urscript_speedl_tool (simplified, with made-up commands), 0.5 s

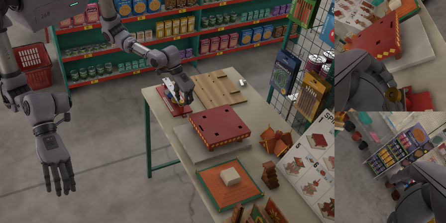R -300 797 583, -5 94 -33, 61 -23 -76, 96, tips 15 -12 123, 26 105 124, 5 106 125, -16 106 122, -40 102 103. L 82 993 1169, 0 100 0, -69 0 72, 23, tips 16 -28 124, 22 -65 125, 5 -67 125, -12 -43 56, -28 -40 51. Base. Camera 1065, 1 67 74, 100 -1 0

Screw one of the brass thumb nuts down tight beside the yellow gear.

right: speedl(in_tool([0.000, 0.000, 0.000, 0.00, 0.00, 0.00]), a=5)
right: rq_move(0)
right: set_thumb([0.000, 0.000, 0.000])
right: set_index([0.000, 0.000, 0.000])
right: set_middle([0.000, 0.000, 0.000])
right: set_ring([0.000, 0.000, 0.000])
right: set_little([0.000, 0.000, 0.000])
left: speedl(in_tool([-0.003, -0.002, 0.000, -0.02, 0.00, -1.79]), a=5)
left: rq_move(170)
left: set_thumb([-0.002, 0.006, 0.000])
left: set_index([0.001, -0.007, 0.000])
left: set_middle([0.000, -0.001, 0.002])
left: set_ring([0.001, 0.006, 0.019])
left: set_little([0.000, 0.004, 0.016])
set_base([0.000, 0.000, 0.000])
